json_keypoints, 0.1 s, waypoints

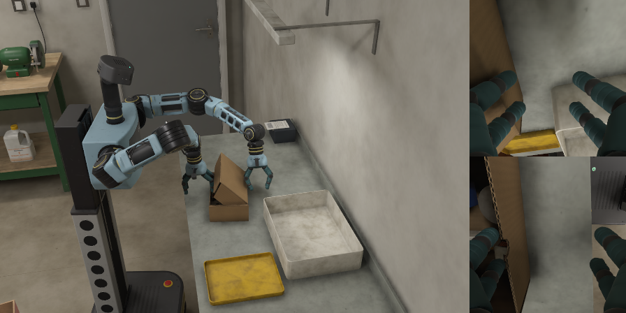R 352 -5 82, 8 0 -100, -100 0 -8, 94, tips 19 -56 131, 19 54 131, -19 55 131, -19 -56 131. L 599 -4 87, 8 -37 -93, 100 -1 9, 54, tips 19 32 131, 19 -38 131, -19 -32 131, -19 32 131. Base. Camera 522 -1576 1222, -1 85 -53, 100 0 -2
{"right": {"points": [342.8, -5.0, 201.5, 408.7, -4.9, 86.2, 295.0, -4.9, 77.6], "thumb": [19.0, -56.0, 130.7], "index": [18.6, 54.2, 130.9], "middle": [-18.6, 54.8, 130.9], "ring": [-18.6, -55.9, 130.6]}, "left": {"points": [589.9, 39.8, 198.0, 636.0, -4.8, 90.0, 561.9, -4.1, 83.7], "thumb": [18.5, 32.1, 130.9], "index": [18.6, -38.4, 131.5], "middle": [-18.6, -32.2, 131.0], "ring": [-18.6, 32.0, 131.0]}, "base": [0.0, 0.0, 0.000]}

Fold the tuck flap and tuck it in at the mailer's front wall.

{"right": {"points": [343.7, -6.0, 177.6, 408.4, -5.5, 61.7, 295.3, -4.3, 54.0], "thumb": [19.5, -55.7, 130.8], "index": [18.6, 54.5, 130.8], "middle": [-18.6, 54.5, 131.0], "ring": [-18.6, -57.7, 130.3]}, "left": {"points": [562.4, 24.0, 253.2, 607.5, -4.8, 139.1, 530.4, -4.0, 134.6], "thumb": [18.5, 32.5, 130.4], "index": [18.6, -39.7, 131.5], "middle": [-18.6, -32.0, 130.9], "ring": [-18.6, 31.9, 131.1]}, "base": [0.0, 0.2, 0.000]}
